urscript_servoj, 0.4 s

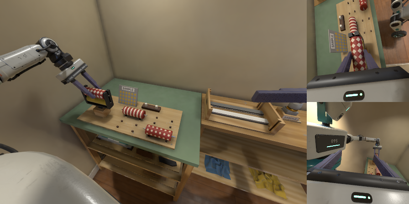R joints 50 34 -22 100 -42 88 -53, 354 -68 370, -44 90 -7, 89 44 8, 128. L joints -12 91 20 69 -65 88 -100, 418 582 166, 30 -37 -88, -95 -22 -23, 47. Torso joints 308. Camera 143 46 509, 67 42 -62, 53 -85 0
servoj([0.8705, 0.5929, -0.3756, 1.7468, -0.7269, 1.5379, -0.9202]) # right
rq_move(0) # right
servoj([-0.2131, 1.5804, 0.3425, 1.2024, -1.1426, 1.5364, -1.7421]) # left
rq_move(161) # left
set_torso([0.308])

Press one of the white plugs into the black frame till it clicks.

servoj([-0.2078, 1.5718, 0.3461, 1.2067, -1.1533, 1.5417, -1.7384]) # left
rq_move(137) # left
